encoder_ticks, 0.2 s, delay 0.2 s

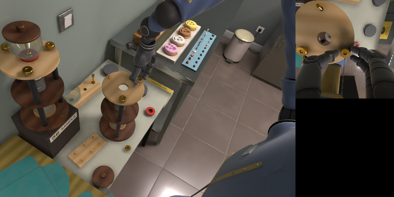R joints 142 17 -136 116 -45 34 -98, 673 -69 1097, 0 0 -100, 17 -99 0, 33, tips 0 -28 177, 15 27 178, -15 28 179. Torso joints 649. Camera 298 517 1816, 29 -56 -77, -75 -64 18
3667,2242,495,3366,1532,2430,929,33,0,-28,177,15,27,178,-15,28,179,649

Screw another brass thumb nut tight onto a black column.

3699,2211,443,3370,1603,2443,434,33,0,-28,177,15,27,178,-15,27,179,649
